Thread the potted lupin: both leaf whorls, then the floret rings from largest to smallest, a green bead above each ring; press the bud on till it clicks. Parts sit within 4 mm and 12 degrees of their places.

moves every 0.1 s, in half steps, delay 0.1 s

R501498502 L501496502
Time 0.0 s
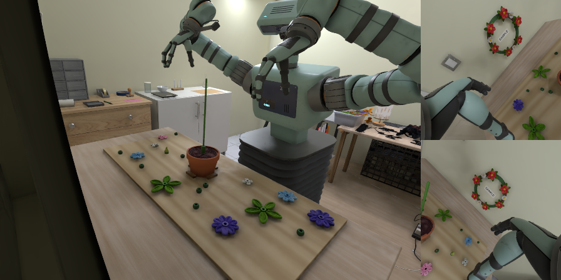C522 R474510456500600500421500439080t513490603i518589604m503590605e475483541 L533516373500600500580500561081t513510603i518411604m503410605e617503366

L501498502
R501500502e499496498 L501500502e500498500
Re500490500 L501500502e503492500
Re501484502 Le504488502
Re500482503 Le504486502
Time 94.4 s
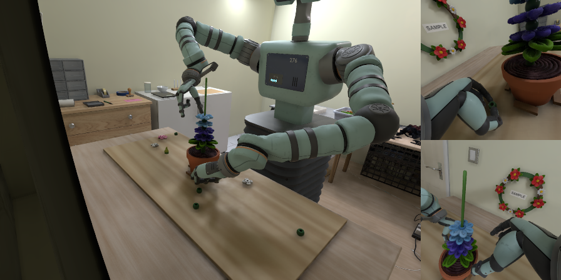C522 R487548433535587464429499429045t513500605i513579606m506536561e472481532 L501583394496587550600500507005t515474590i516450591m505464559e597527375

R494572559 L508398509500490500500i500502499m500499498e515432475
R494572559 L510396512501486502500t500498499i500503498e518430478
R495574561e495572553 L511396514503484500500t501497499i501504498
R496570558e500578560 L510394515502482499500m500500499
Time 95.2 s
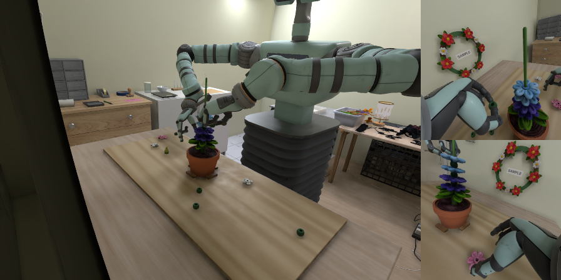C522 R484577456535587465429500429045t513500605i512579606m506536562e472507554 L503539399485587547595500530006t515474590i516450592m505463555e605496369

R501506507e502512506 L505398525500480500500
R501498502499500498500e500502500 L498406533500482500500
Re500502500 L490418542501484502500
L486438543501486502500
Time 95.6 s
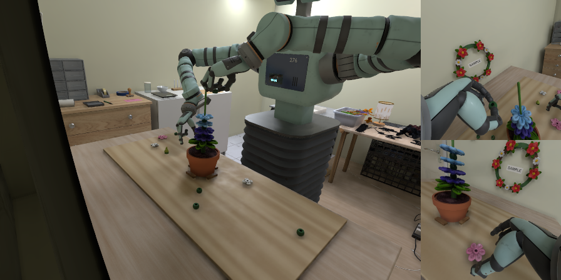C522 R484579458535586464429500429045t513500605i512579606m506536563e472509555 L502516406478587545590500544006t515474590i516450592m505463555e603483371

L486466537500490500500
L490484526
L496492511500498500500t501497499
Lt501498499i500503499m500500501
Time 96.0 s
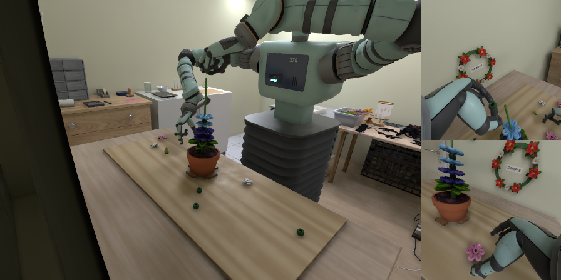C522 R483579458536586464429500429045t513500605i512579606m506536563e472509555 L500512412476587543587500548006t515474590i516450592m505463555e599480372

hold
Lm500500502
hold
hold
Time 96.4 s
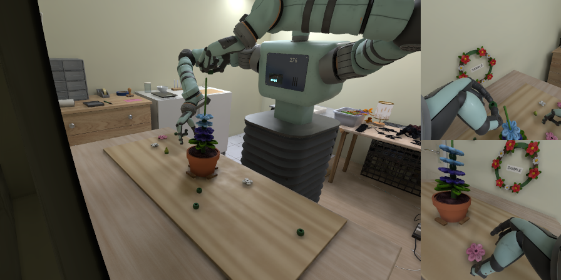C522 R484579458536586464429500429045t513500605i512579606m506536563e472509555 L500512412476587543587500549006t515475590i515450592m505463556e599480372

hold
hold
L503498500
L504500499
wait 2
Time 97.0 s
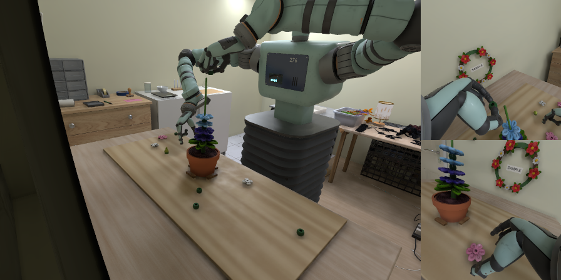C522 R483579458536586464429500429046t513500605i512580606m506536563e472509555 L500512411476587543587500549006t515475590i515450592m505463556e599480372

hold
hold
Rt499498500i500503500
Rt500494499i501506499
Rt500491499i501509499
Rt500491499
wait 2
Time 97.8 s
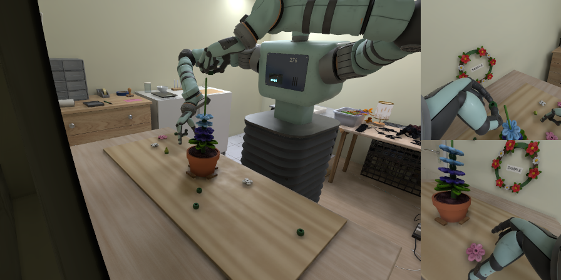C522 R484579458536586464429500429060t513490603i513588604m506536563e472509555 L500512411476587543587500549006t515475590i515450592m505463556e599480372

hold
hold
hold
R506502498t500509500i499491499 L499498508
R509508495t500512497i499485492 L494500515
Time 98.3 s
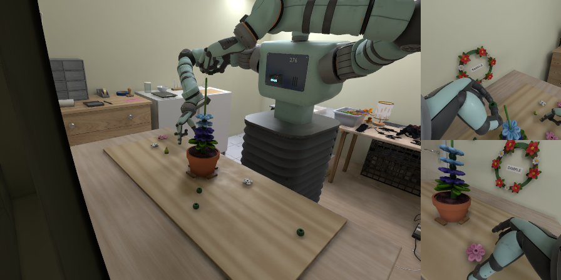C522 R484580457536586464429500429058t513491603i513586604m506536563e472510555 L500512412476587543587500549006t515475590i515450592m505463556e599480372

R509514492t500515491i500484488e502528490 L492502519
R511520488t500512492i500493495e505540493 L492502519
R512522490501500502500t500506498i500498501m500500498e508546494 L494502515
R514520491t500501496i500500497m500501500e510546497 L496502511
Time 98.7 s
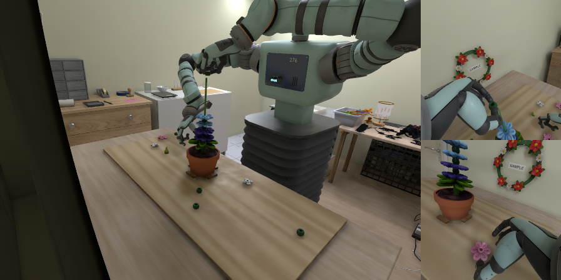C522 R486584455535587465429500429034t513507596i513572597m506536562e473517554 L498513416476587543587500549006t515475590i515450592m505463556e596480373

R512516493t500500499i500500499e509540498 L499504506
R508512494t500503498i500497498m500500499e509532498 L504506502
R506512495t500501497i500500498m499500500e507528499 L503510500
R506510498t500501500i500499499e507524499 L503514500
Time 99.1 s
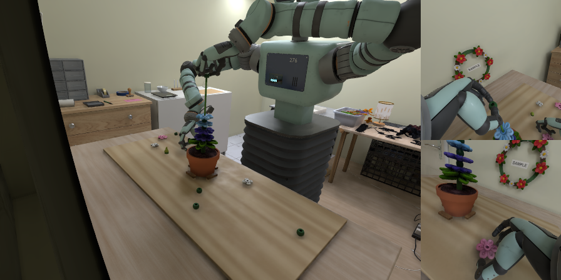C522 R488589454535587465429500429032t513509594i513570594m505537562e475524554 L497516416476587543587500549006t515475590i515450592m505463556e595481373

R504510499t500499498i500501498m500500501e508522501 L503528500
R504506499t500499501e507518499 L501542502
R504504499t500503500i500497499m500500498e504512499 L503562503
Rt500499500i500501500m500500501e500506497 L503576503
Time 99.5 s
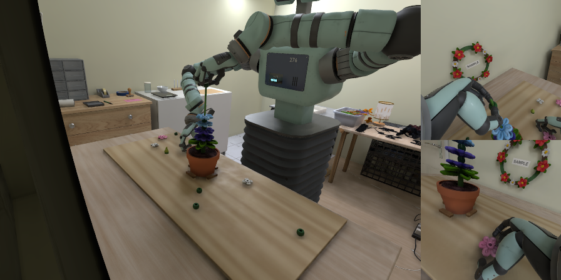C522 R488590453535587465429500429032t513508594i513570593m505537562e477528554 L497525416476587543587500549006t515475590i515450592m505463556e594487372

Rt500499499i500501500m500500501 L503570500
R502500499m500500501 L503556500
Rt499500498 L501536502
Ri500500499 L503522500t499498500m500500501
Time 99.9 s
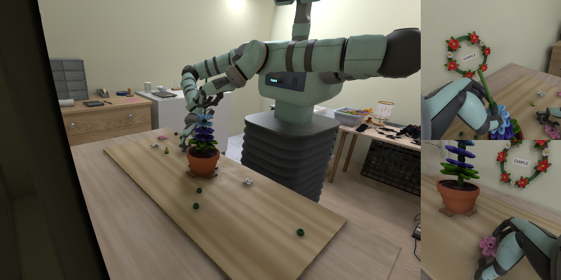C522 R488590453535587465429500429033t513507592i513570593m505537562e477528554 L497538416476587543587500549006t515475590i515450592m505463556e593495372

L503518500
L503516503
Rt500500501
L503500500
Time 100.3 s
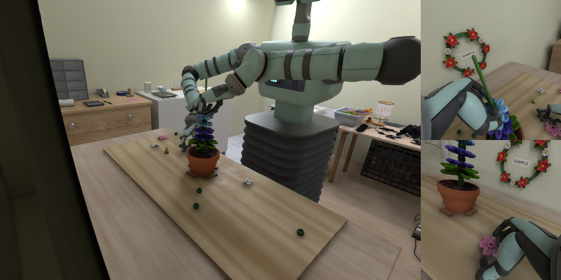C522 R488590453535587465429500429033t512508591i513570592m505537562e477528554 L497542417476587543587500549006t514475591i515450592m505463557e593497372

Rt501500500
Rt501500500
hold
hold
Rt499500500
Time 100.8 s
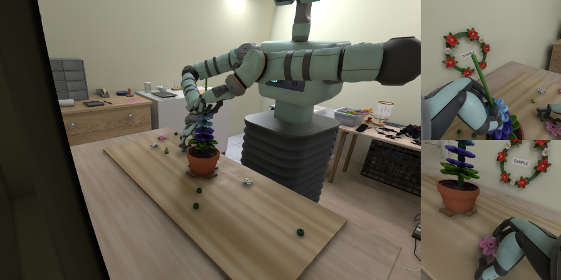C522 R488590453535587465429500429033t513508592i513570592m505537562e477528554 L498542416476587543587500549006t514475591i515450592m505463557e593497372

R502498499
hold
hold
Rt500503499i500497499 L501498502
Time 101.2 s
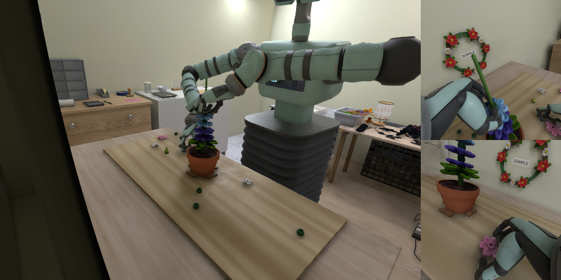C522 R488590453535587465429500429033t513508592i513570592m505537562e477528554 L498542416476587543587500549006t514475591i515450592m505463557e593497372

Rt500505499i500495499 L501500502t500499500i500501500
Lt500501500i500499500
Rt500504499i500495500 L504498499t500502500i500498500
Rt501505500i501495500 L510496487t500502500i500498500
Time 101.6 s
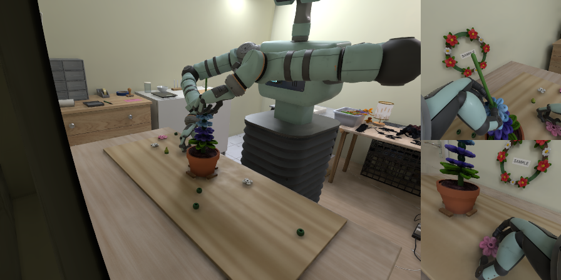C522 R488590453535587465429500429026t513513591i513566591m505537562e477528554 L498542416476587543587500549008t514476591i515449592m505463557e593497371

Ri501495500 L515494475t500503500i500497500
R503496500t500501500i500499500 L521498459t499505500i499493500m500500501
R503492500t499502499i500497499m500500498 L524508447i499492500m500500503
R503480500t500505499i501495498m500500497 L514532445m500500504
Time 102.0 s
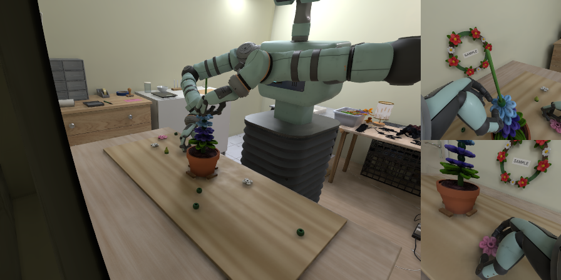C522 R488590453535587465429500429024t513514591i513564592m505537562e477528554 L501543408476587543587500549015t514481591i514443592m505463558e600497370

R503462500 L502558446
R499436496t501507499i501493498m500500497 L498572447m500500502
R498412488m500500497 L495578447
R499400480 L495580447t501499500
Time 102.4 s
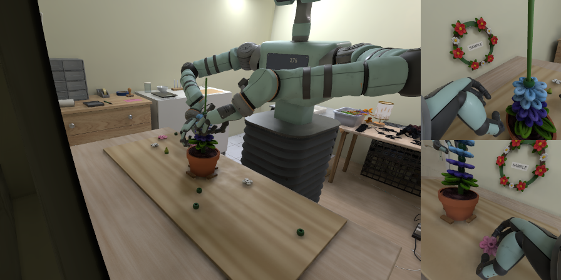C522 R488577452535587465429500429021t513515590i514562591m505537558e474520554 L501558396476587544587500548018t513482591i514440592m505463562e602505369

R500398472m500500497 L495578447m500500501
R501398466 L496574451
R498396463 L496566454
R497396461m500500498 L496548467
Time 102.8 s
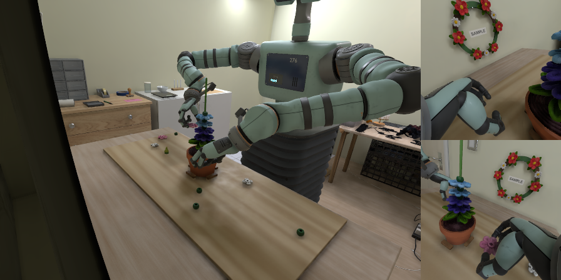C522 R487558445535587465429500429020t513516590i514562591m505537556e471507548 L499573386476587544587500548017t514481591i514440592m505463562e600513371

R498398463 L499530480
R499400464 L501512492
R501398463m500501498
R504400458
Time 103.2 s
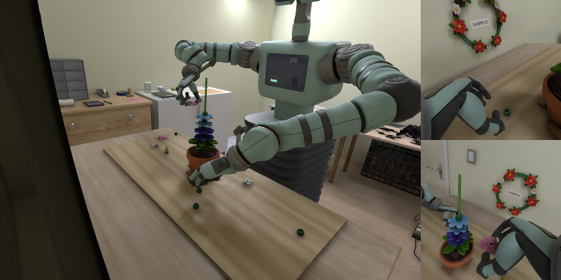C522 R486536437535587465429500429020t513516590i514562591m505537554e470495540 L499580382476587544587500549017t514481591i514440592m505463562e599516371

R509404454
R519414451
R528428449
R529452460
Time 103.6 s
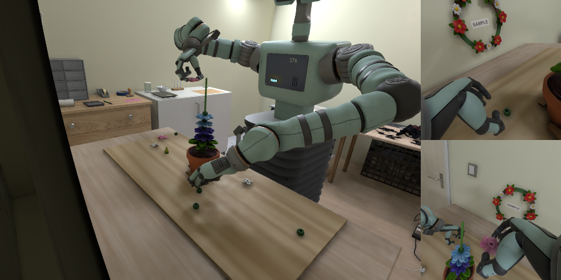C522 R490515424535587465429500429020t513517590i514562591m505538552e471485528 L499580382475587543587500549017t514481591i514440592m505463562e599516371

R525476474
R515490487
hold
hold
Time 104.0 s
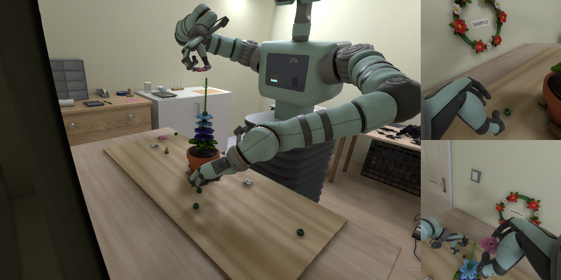C522 R493512420535587465429500429020t513517590i514562591m505538552e472483524 L499580382475587543587500549017t514481591i514440592m505463562e599516371

hold
hold
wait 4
R501498504 L501496504
hold
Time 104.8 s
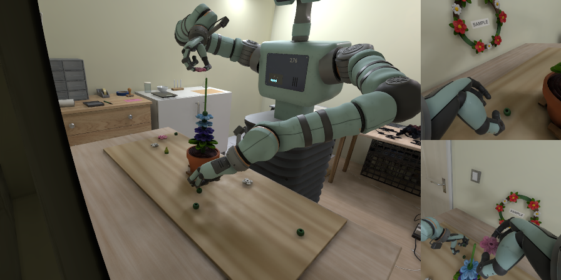C522 R493512421535587465429500429020t513517590i514562591m505538552e472484524 L499580382475587543587500549017t514481591i514440592m505463562e599516371

hold
hold
R509498495 L498506510e488502505
R517502486 L494518515
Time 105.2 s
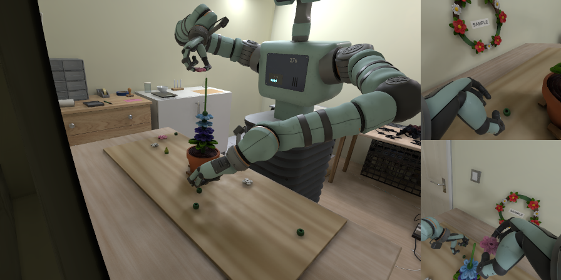C522 R494512420535587465429500429020t513517590i514562591m505538552e472483523 L498581383475587543587500549017t514481591i514440592m505463562e599516372

R522502482 L491526520
R523502481 L491532523
R519502485 L492526519500500500500
R512502493 L496520514
